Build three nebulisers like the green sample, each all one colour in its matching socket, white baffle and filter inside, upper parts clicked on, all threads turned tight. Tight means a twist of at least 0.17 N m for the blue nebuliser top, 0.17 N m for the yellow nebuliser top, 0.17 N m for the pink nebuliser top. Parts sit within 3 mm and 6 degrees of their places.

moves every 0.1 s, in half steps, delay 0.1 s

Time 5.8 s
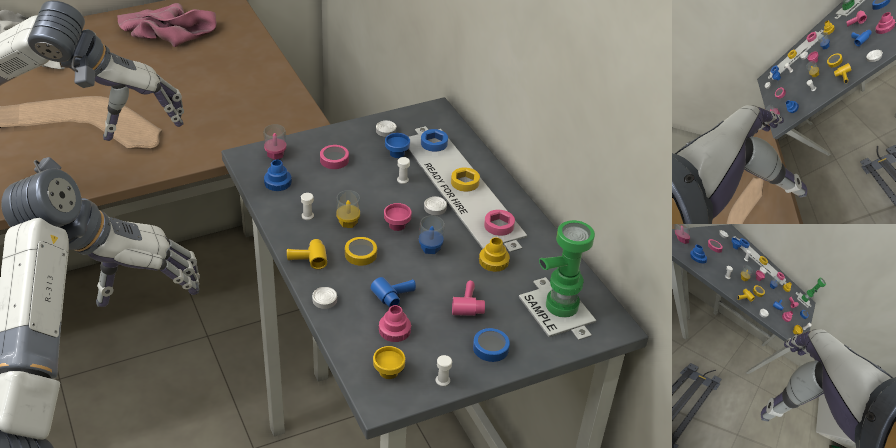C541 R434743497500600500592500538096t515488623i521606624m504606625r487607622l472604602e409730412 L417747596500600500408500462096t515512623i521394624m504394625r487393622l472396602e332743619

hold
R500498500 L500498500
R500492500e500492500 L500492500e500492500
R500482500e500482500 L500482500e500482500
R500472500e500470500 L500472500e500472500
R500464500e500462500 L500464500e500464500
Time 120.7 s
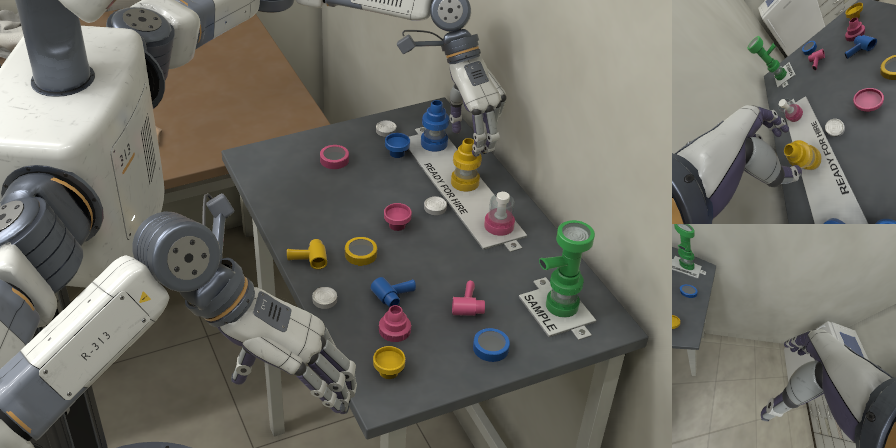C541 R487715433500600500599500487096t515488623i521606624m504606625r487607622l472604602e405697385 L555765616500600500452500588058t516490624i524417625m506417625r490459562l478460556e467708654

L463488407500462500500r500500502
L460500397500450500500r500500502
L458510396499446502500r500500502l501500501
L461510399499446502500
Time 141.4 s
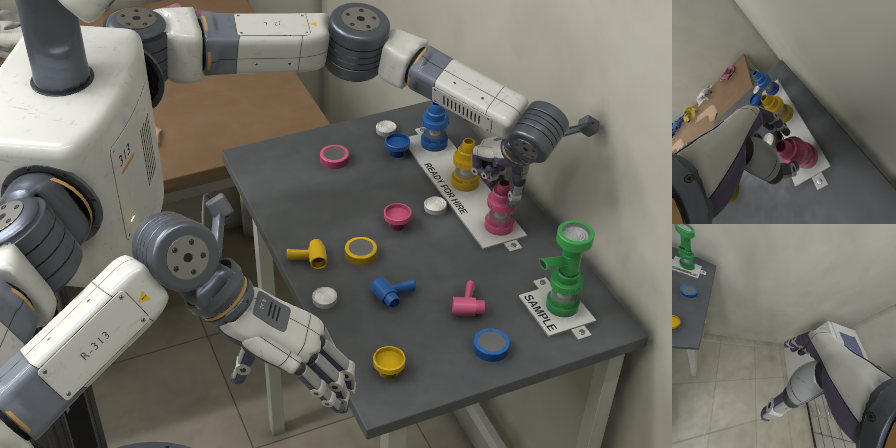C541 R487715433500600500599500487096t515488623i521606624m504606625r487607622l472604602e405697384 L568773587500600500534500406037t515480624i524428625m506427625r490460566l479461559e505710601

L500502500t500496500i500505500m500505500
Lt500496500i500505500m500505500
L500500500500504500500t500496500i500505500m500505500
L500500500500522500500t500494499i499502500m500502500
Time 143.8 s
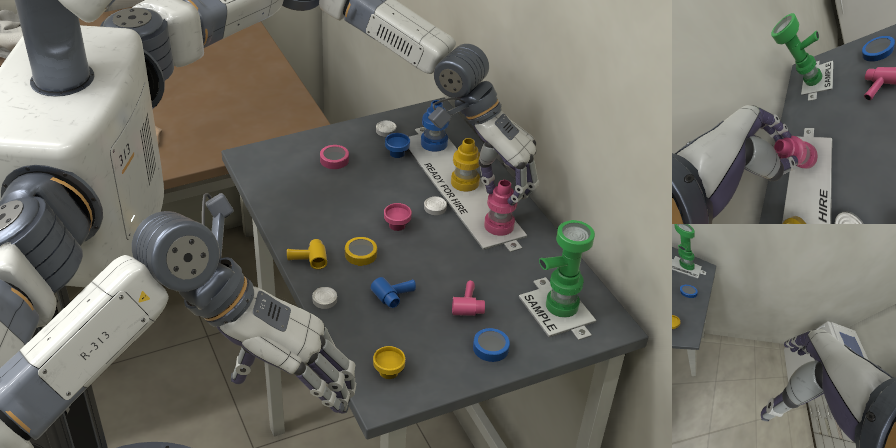C541 R487715433500600500599500487096t515488623i521606624m504606625r487607622l472604602e404697384 L568774587500600500419500558027t517474624i523433626m505433625r490458556l478458551e482701643

L502500501500532500500t498465486i499520493r500499500
L500500500500532500500
L500500500500532500500
L502500501500530500500
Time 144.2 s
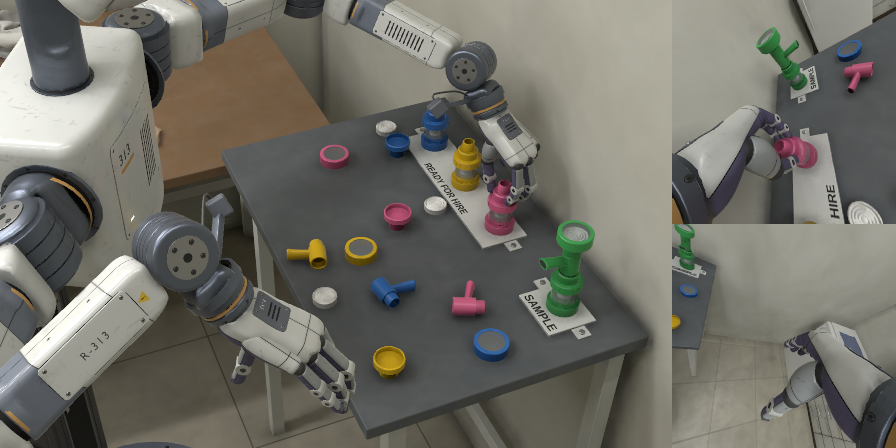C541 R487715433500600500599500487096t515488623i521606624m504606625r487607622l472604602e404697385 L568774587500600500434500575026t519474624i525434625m504433625r490457556l478458551e483705641

L502500501500524500500t496465486i496518494
L500500500500516500500
L500500500500512500500t494465486
L502500501500512500500
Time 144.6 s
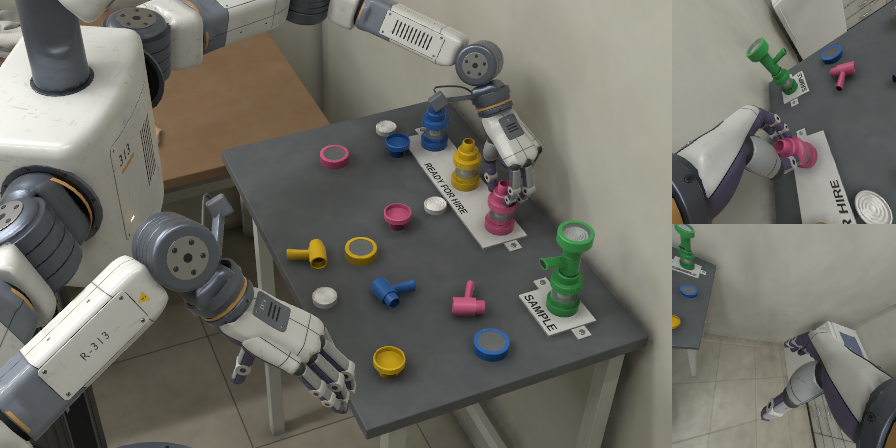C541 R487715433500600500599500487096t515488623i521606624m504606625r487607622l472604602e404697385 L568774587500600499444500583026t519474624i524433625m504433625r490457556l478458551e484707640

L503500499500512500500
L503500499500512500500t492465486m502516493
L502500501500512500500
L500500500501512498500
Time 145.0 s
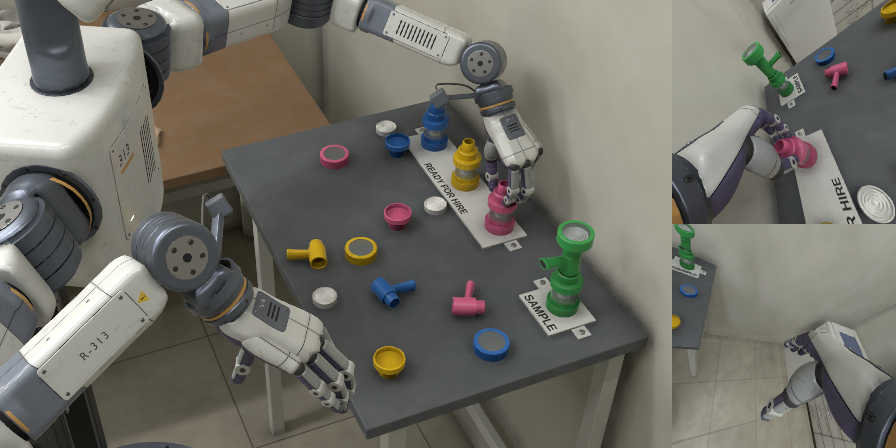C541 R487715433500600500599500487096t515488623i521606624m504606625r487607622l472604602e404697385 L568774587500600499449500586026t519474624i524433625m505433625r490457556l478458551e485708639

L500500500501512498500
L500500500500512500500
L502500501500512500500t491465485
L500500500500500500500
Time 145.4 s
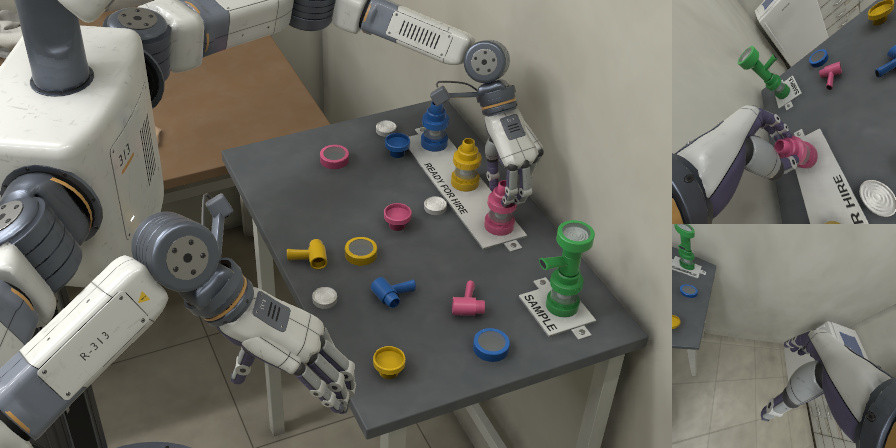C541 R487715433500600500599500487096t515488623i521606624m504606625r487607622l472604602e404697385 L568774587500600500455500589026t519474624i524433625m506433625r490457556l478458551e486709638

hold
hold
hold
hold
L502502501500474500500t496469488i498516495m500515494
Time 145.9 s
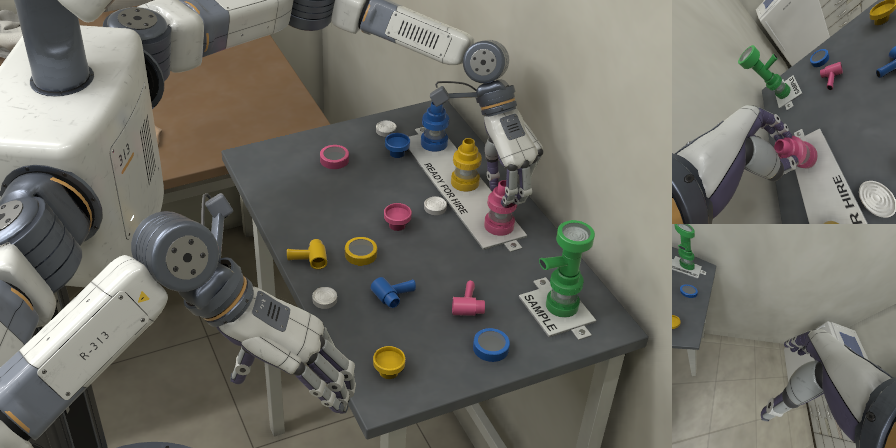C541 R487715433500600500599500487096t515488623i521606624m504606625r487607622l472604602e404697385 L568774587500600500453500588026t518474624i524433625m506433625r490457556l478458551e485709639

L502502501500450500500t495485496i499508498m500507498
L502502501500456500500t500501500i500499500m500499500
L502500501t502503500i499497500m500498500
L500490500t503504500i499495500m500497500
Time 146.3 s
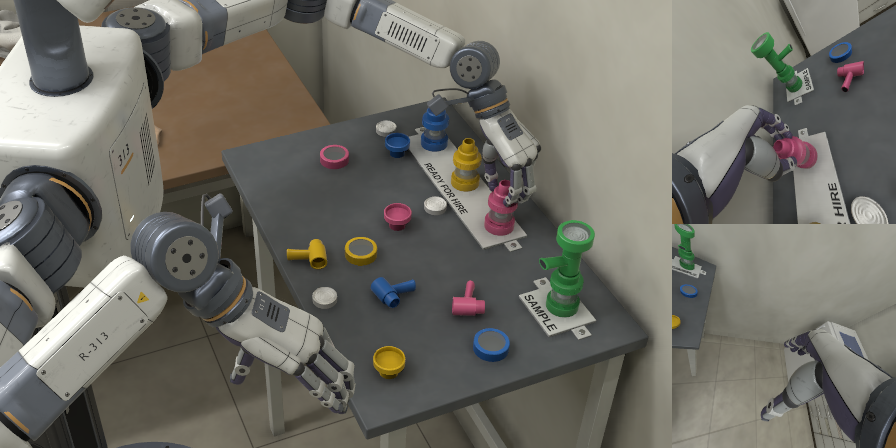C541 R487715433500600500599500487096t515488623i521606624m504606625r487607622l472604602e404697384 L568774587500600500433500574029t515476624i525433625m506431626r490457556l478458551e483706642

L500472500t501512500i499487500m500488500r500501502l500501502
L500444500t499523499i499476499m500476499r500500504l500501503e497474505
L498428499t498521500i500478500r500501505l500501503e493468508
L498434499r500501503l501503504e494474506
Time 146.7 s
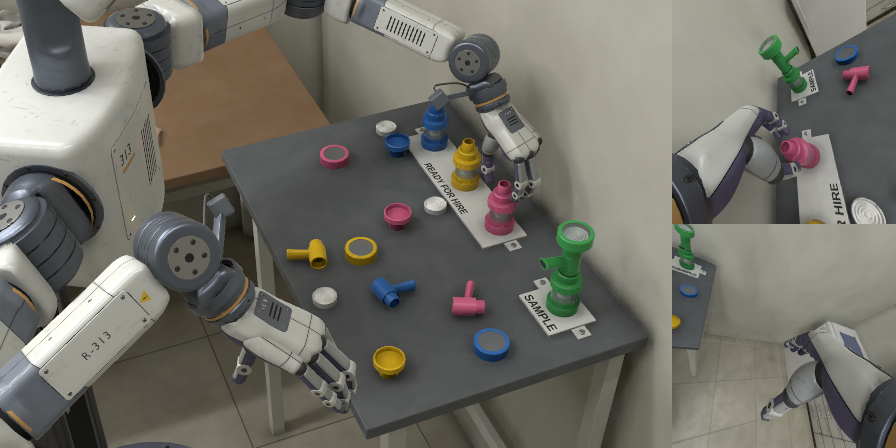C541 R488715433500600500599500487096t515488623i521606624m504606625r487607622l472604602e404697384 L568767587500600500433500574064t517493624i524414625m506413626r490458559l478459554e482702643

L500454500500500500500i500496500m500496500r500503504l501502503e497484505
L502476501t499501500r500502504l501501503e499492502
Le499494497
Lr500500502l500500502
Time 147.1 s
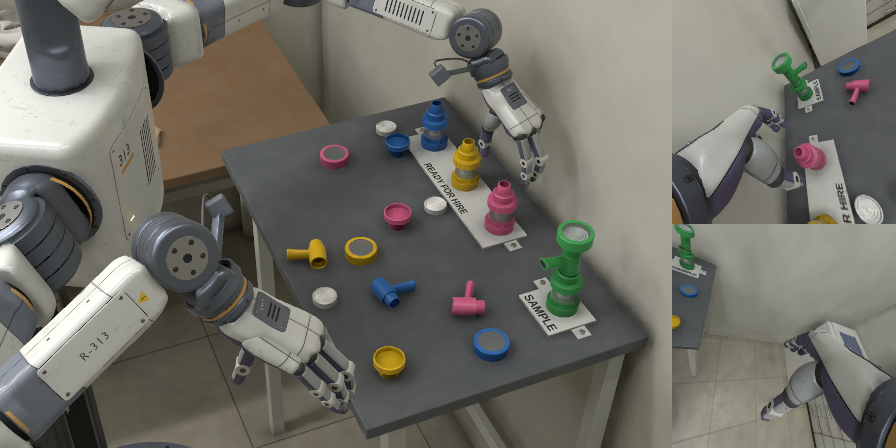C541 R487715433500600500599500487096t515488623i521606624m504606625r487607622l472604602e404697384 L568759587500600500433500574080t515501624i524406625m506405625r490460564l479461558e481700643

hold
Lr500500501
Li500499500m500501500
Lt500502500i498496500m500512499
Lt500506500i495492500m499539482
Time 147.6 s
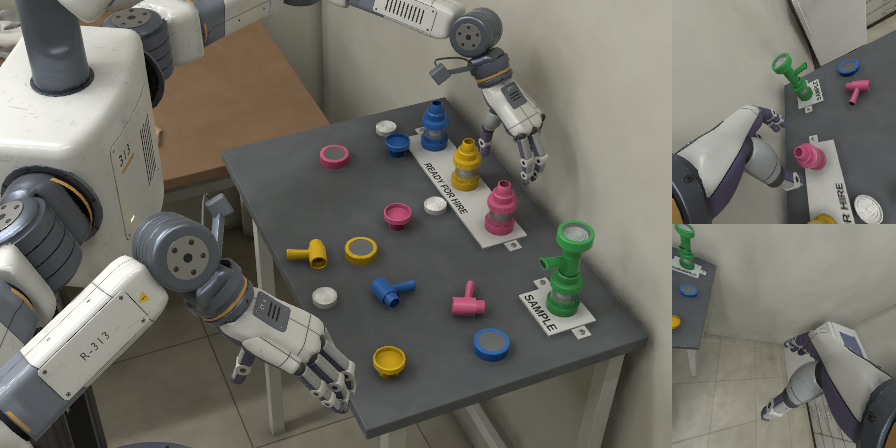C541 R487715433500600500599500487096t515488623i521606624m504606625r487607622l472604602e404697384 L568758587500600500433500574080t515501624i524405625m506406625r490460566l479462559e482700643

Lt500510499i493491499m500546463
Lt500509498i493494498m501533456l500499501
Lt500505499i496497499m501514471
hold
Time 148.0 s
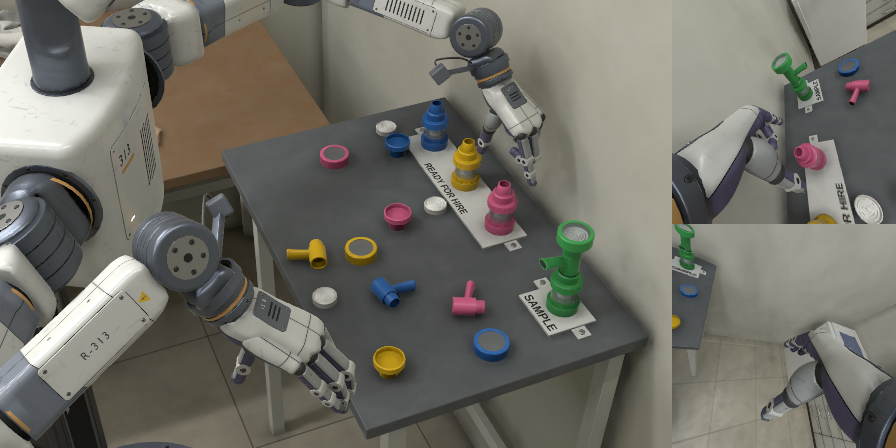C541 R487715433500600500599500487096t515488623i521606624m504606625r487607622l472604602e405697384 L568759587500600500433500574071t515511623i516397624m506454584r490460566l479461560e482700643

Lm500501493
Lm500500495
hold
hold
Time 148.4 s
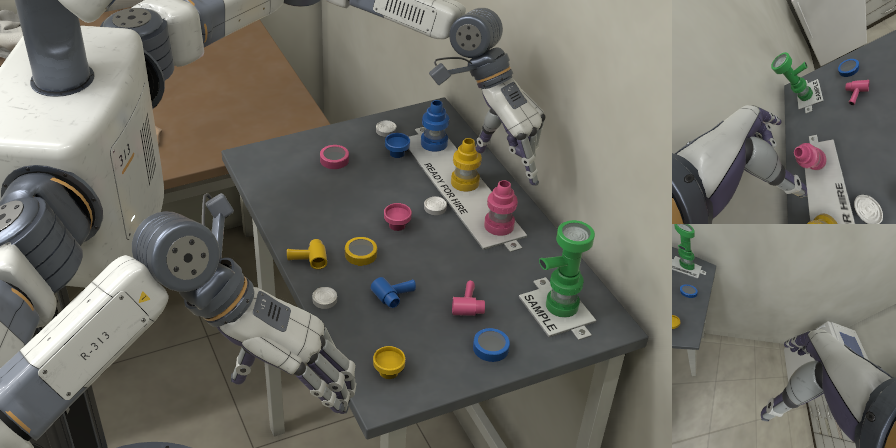C541 R487715433500600500599500487096t515488623i521606624m504606625r487607622l472604602e405697384 L568759587500600500433500574072t515512623i515394624m506456575r490460566l478461560e482700643

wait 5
L500498500t500498501i500502501
L500488500t500484502i500517502
L499476495t500489501
L494468471497506501500t500488500i500513500
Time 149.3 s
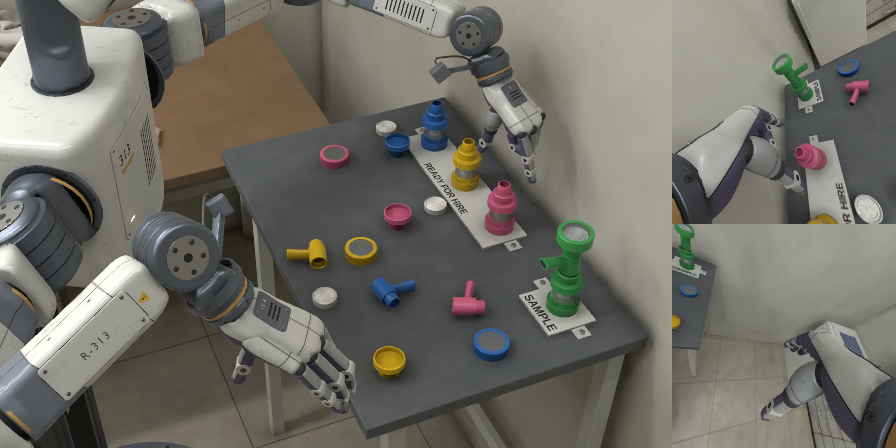C541 R487715433500600500599500487096t515488623i521606624m504606625r487607622l472604602e405697384 L568756587500600500433500574055t515503624i515409626m506456574r490460566l479461560e481699643

L488472445495516504500i500509499
L481488425493526508500i500511500
L480508415492532509500t500497498i500511500
L479522412491536511500t500489500i500505500e538516457
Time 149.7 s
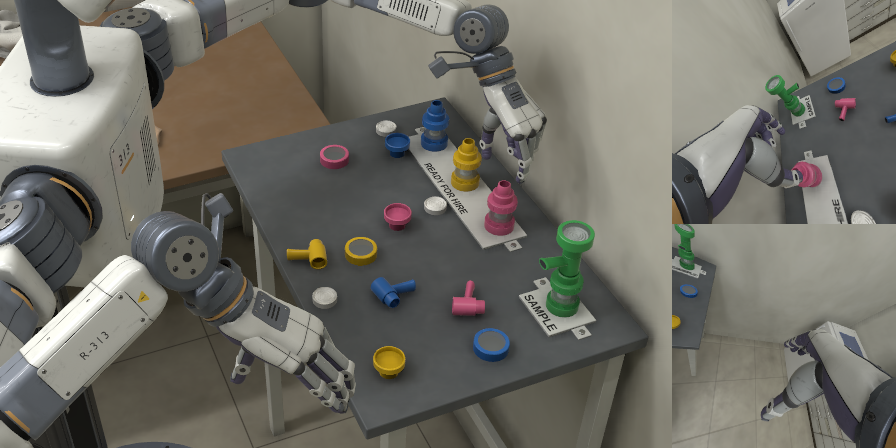C541 R487715433500600500599500487096t515488623i521606624m504606625r487607622l472604602e405697384 L565753576497600497443501582043t515496624i515419625m506456574r490460566l479461560e484699640

L481524413491538511500t500487500i500504500e540520449
L481526413491538511500t500499500i500501500e541522445
L481530416491536511500t501494500i501511499m500500499r500499499l500500499e542528439
L480536417493536512500t500497500i500501500m501500500r500499500e545530429
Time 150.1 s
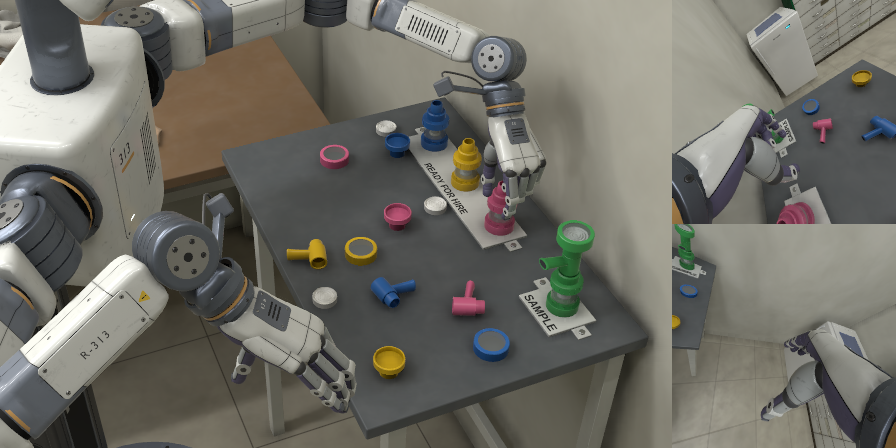C541 R487715433500600500599500487096t515488623i521606624m504606625r487607622l472604602e405697385 L560759556487599493468503595032t515488624i515426625m506456574r490460566l478461560e494704628

L482540418495536513500m500500501
L484550424495536513500t500497500m500500501r500500501l501500500
L486560432497536514500
L488570445498532512500
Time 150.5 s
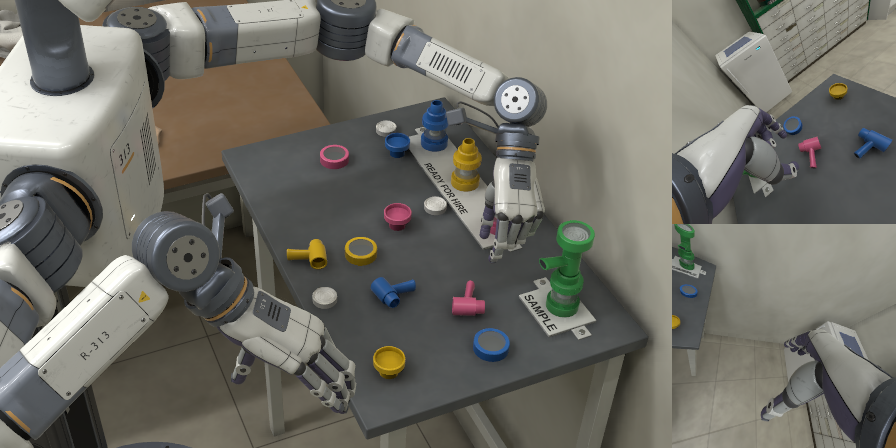C541 R487715433500600500599500487096t515488623i521606624m504606625r487607622l472604602e404697384 L557767543477597493489504599027t515483624i515425625m506456574r490459566l479461559e500709616

L492576458499526511500
L494564478499516506500
L498544492
L500522500
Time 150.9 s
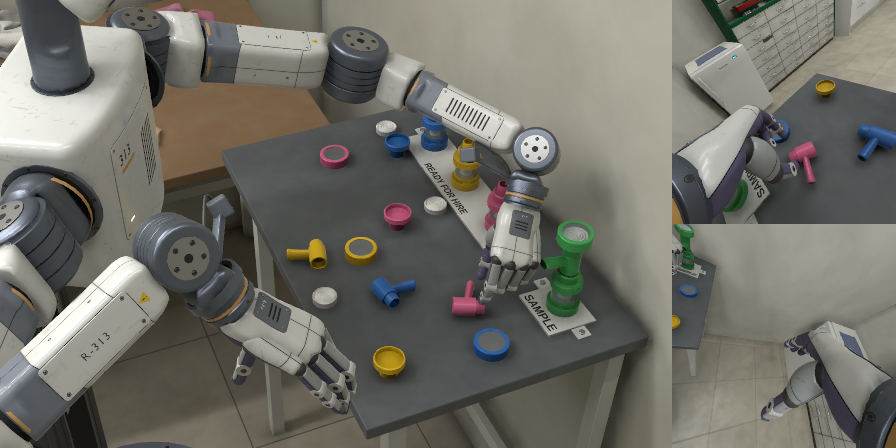C541 R488715433500600500599500487096t515488623i521606624m504606625r487607622l472604602e404697384 L555781535470595496505505600026t515482624i515425625m506456574r490460566l479461559e504720598

hold
hold
hold
hold
hold
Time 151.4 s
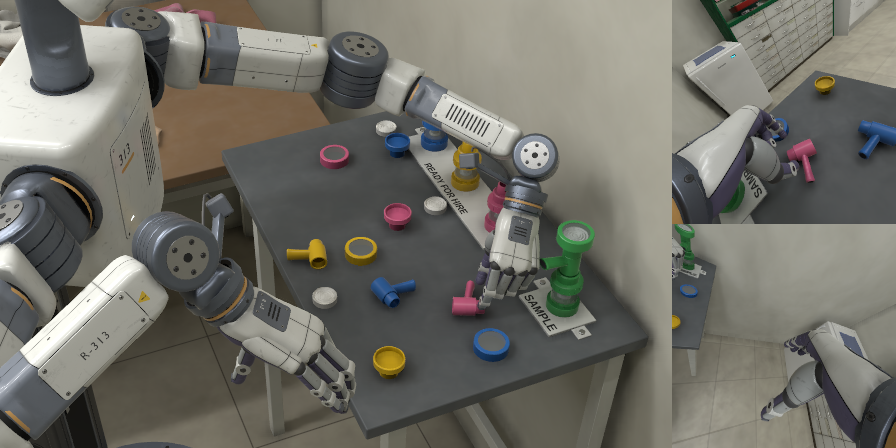C541 R487715433500600500599500487096t515488623i521606624m504606625r487607622l472604602e404697385 L555782535470595496505505600026t515482624i515425625m506456574r490460566l479461559e504720597

L499516502t500495500i500505500
L501532503501500498500e501508491
L500542500t500495500i500505500
L503538499t500496500i500505500
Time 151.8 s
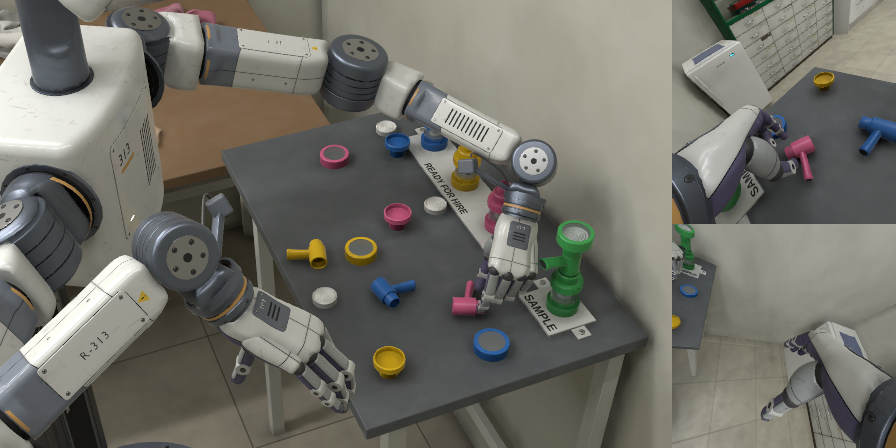C541 R487715433500600500599500487096t515488623i521606624m504606625r487607622l472604602e404697385 L555786536471596497505505600020t515478624i515429625m506456574r490460566l479461559e504721597

L500526500t500496500i500505500
Lt500496500i500505500
Lt500495500i500505500
L500496500t500495500i500505500
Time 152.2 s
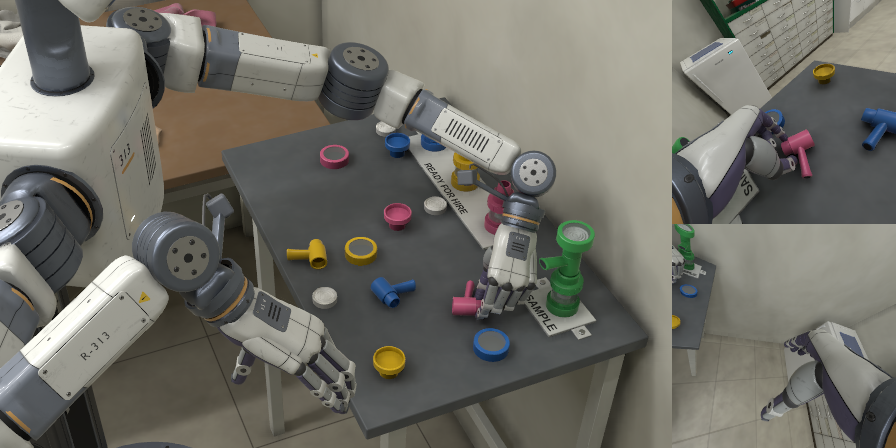C541 R487715433500600500599500487096t515488623i521606624m504606625r487607622l472604602e404697384 L555790536471596497505505600012t515473625i516435626m506456574r490460566l479461559e504724594

L500488500501498498500t500495500i500505500
L501476503500498496500t500499499i500502499
L496468511502492485500t500495498i501506498m500500499r500500499l500500499
L491466520502484473500t500490497i501510497m500500497r500500497l500500497
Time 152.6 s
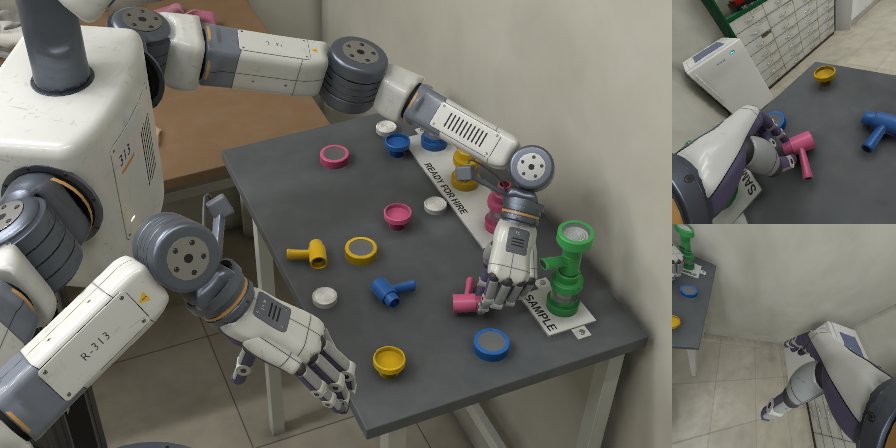C541 R488715433500600500599500487096t515488623i521606624m504606625r487607622l472604602e404697385 L555786536475597497503504600009t515471624i516438625m506456574r490460566l479461559e503721601

L487466527502478464500t500489497i501510497
L484470532503474454500t501489497m500500497r500500497e460450618
L482476536507470444500m500500497r500500497l501500498
L478480534508470445500i502510497m500500497l501499498
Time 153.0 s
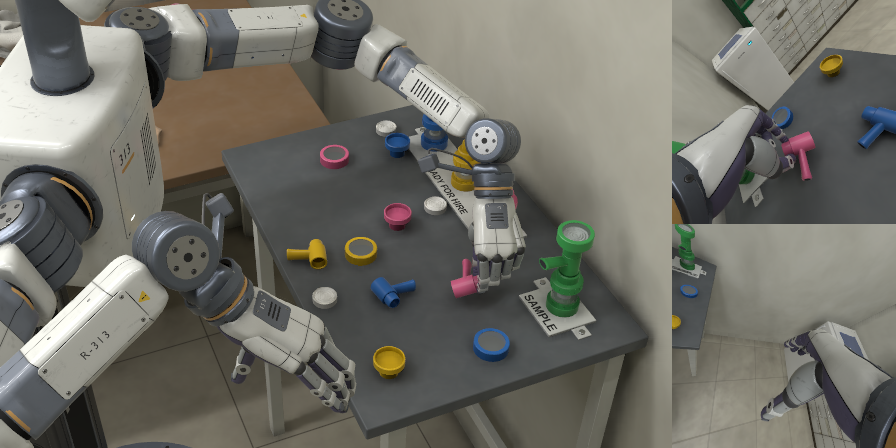C541 R487715433500600500599500487096t515488623i521606624m504606625r487607622l472604602e404697385 L554781542501600498489502599008t515470624i515438625m506456571r490460563l479461557e498715618

L481484526507476456500m500500497r500500497l500499498e471436555
L484490521507480463500m500500497r500500497l500500498
L486494520509482468500
L486496520511482469500i501510497m500500497r499499497l500499498e476520530
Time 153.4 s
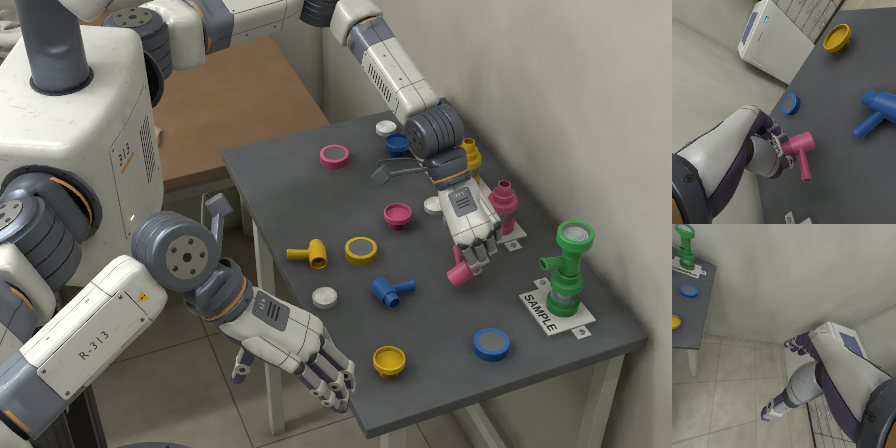C541 R487715433500600500599500487096t515488623i521606624m504606625r487607622l472604602e404697385 L552778548533594508472502596008t515470624i516438625m506456567r491460559l479460553e491702633

Re500500500 L488496525514478464500e468562532
L489496528518476457500m500500497l500499498e463586529
L490494533522472453500e467584518
L488500541531466446500m500499498r500499499l500499499e482572499
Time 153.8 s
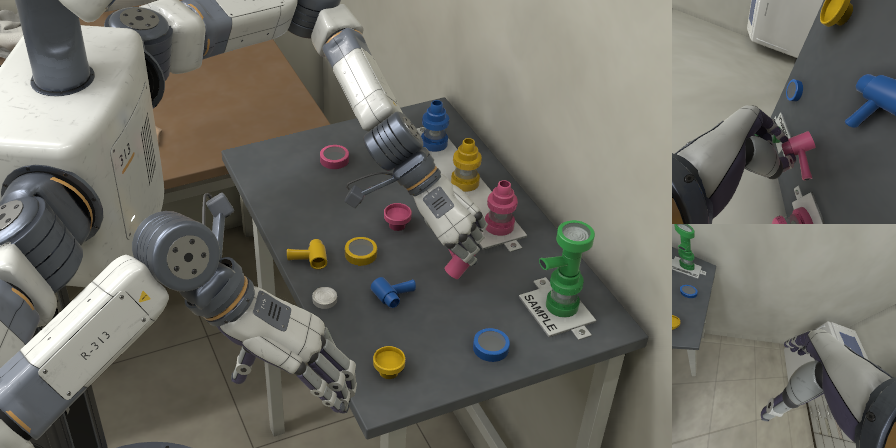C541 R487715433500600500599500487096t515488623i521606624m504606625r487607622l472604602e404697385 L550777554553581525458500591008t515470624i516438625m506456564r490459557l478459551e484716638

L486504545536462440500e496564484
L487512543538464441500
L489522540537468452500
L492528526528478468500
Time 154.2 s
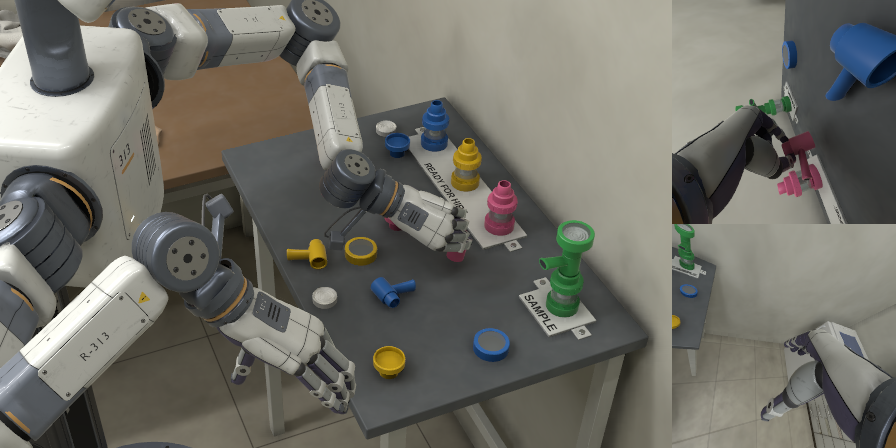C541 R487715433500600500599500487096t515488623i521606624m504606625r487607622l472604602e404697384 L548778564568548555437500577008t515470624i516438625m506455563r490458556l478458551e484728634

L495530513516488484500
L500520504
hold
L500502500
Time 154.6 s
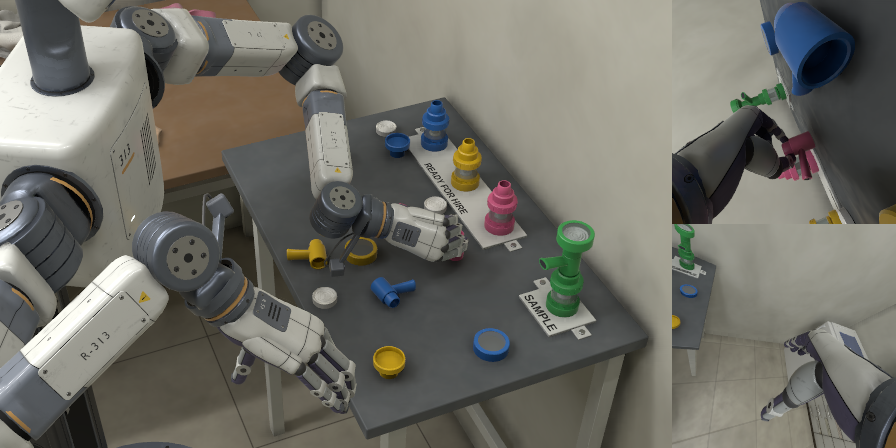C541 R487715433500600500599500487096t515488623i521606624m504606625r487607622l472604602e404697385 L547781566568539562433500574008t515470624i516438625m506455563r490458556l478458551e484732631

L500502500500500500500
hold
L500500500
hold
L500502500501500498500
L500506500503500495500
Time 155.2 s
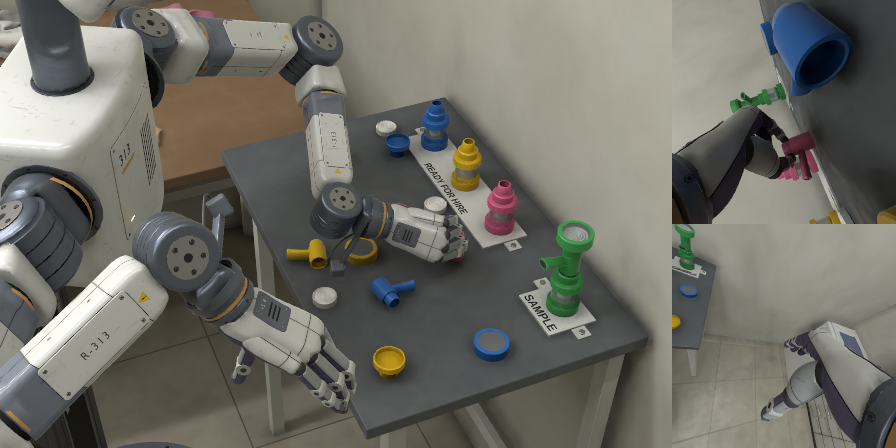C541 R487715433500600500599500487096t515488623i521606624m504606625r487607622l472604602e404697384 L547782566568539562433500574008t515470624i516438625m506455563r490458556l478458551e484732631

L498510499
L498510499
L500510500
L502510501t502489498r500499499
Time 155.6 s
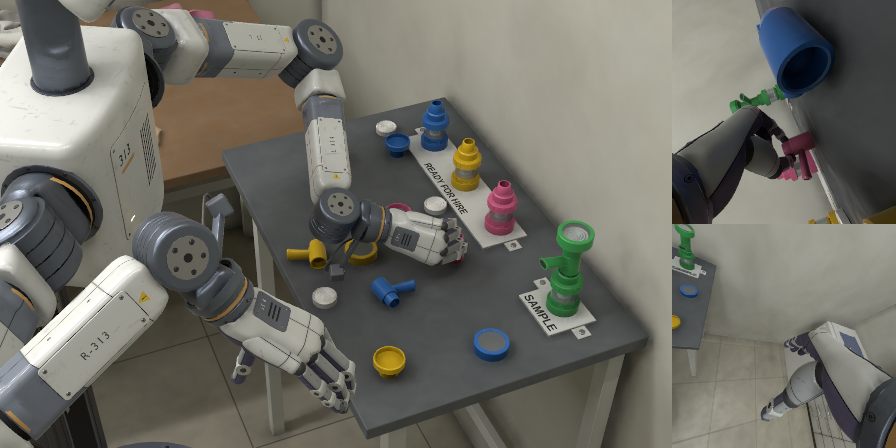C541 R487715433500600500599500487096t515488623i521606624m504606625r487607622l472604602e404697384 L547783566569537563433500574008t515470624i516438625m506455563r490458556l478458551e484734630

hold
L500500500
L500500500500500500500
hold
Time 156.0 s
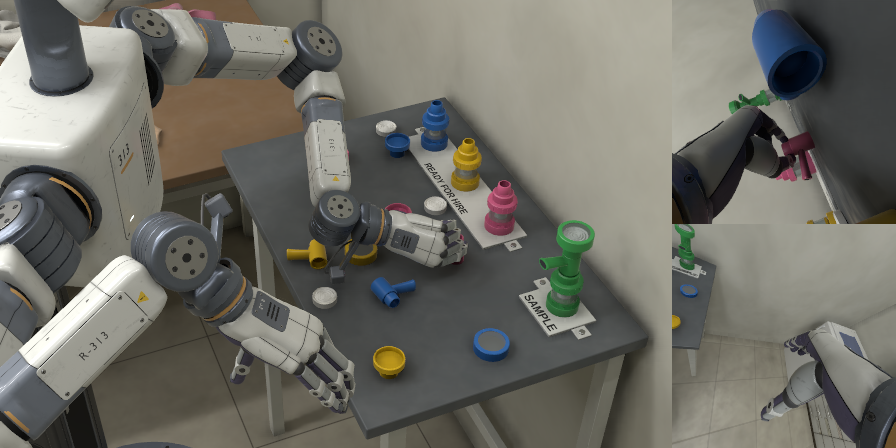C541 R487715433500600500599500487096t515488623i521606624m504606625r487607622l472604602e404697384 L547784566569537563433500574008t515470624i515438625m506455563r490457556l478458551e484734630

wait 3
L502500501t502492498i501507498
L502498501t500497499i500503499
Lt500501500i500499500
L500496500t500503500i500497500
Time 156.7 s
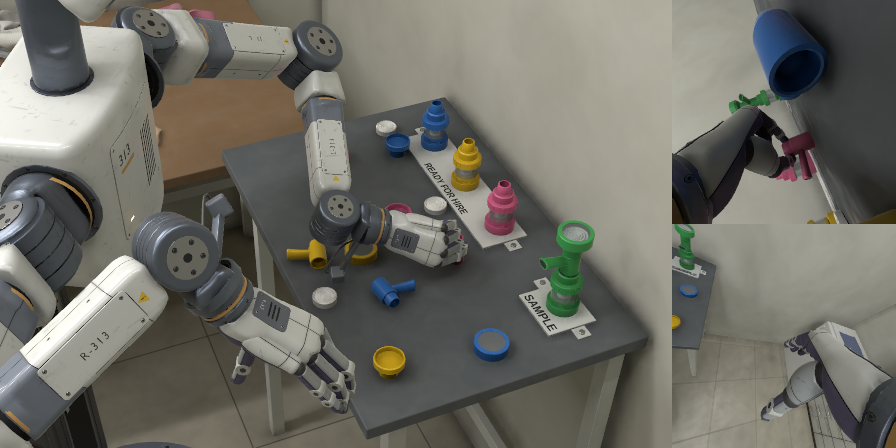C541 R487715433500600500599500487096t515488623i521606624m504606625r487607622l472604602e404697384 L547784566569537563433500574009t515470625i515438625m506455563r490457556l478458551e484734630

L500486500t500505500i500495500
L498472499497502501500t500512500i500487500m500502503r500501504l501502503
L494454494493510508500t500509500i500489500m500501503l500501503
L485446489487522515500i500493500m500501509r500502507l500501504
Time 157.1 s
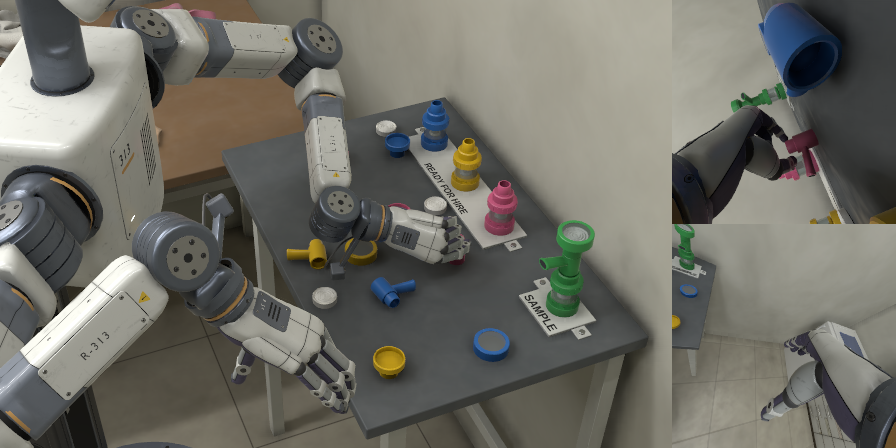C541 R487715433500600500599500487096t515488623i521606624m504606625r487607622l472604602e404697384 L547780566569538561433501575022t515479625i515428625m507456564r490458558l478459552e484731632

L477454484478538531500t500501500m500501507r500501503l500501502
L471468481472552544500m500500506r500500502l501503504
L472480480474556550500m500500503r500500502l501502503e458416566
L474488481476554551500e469420547
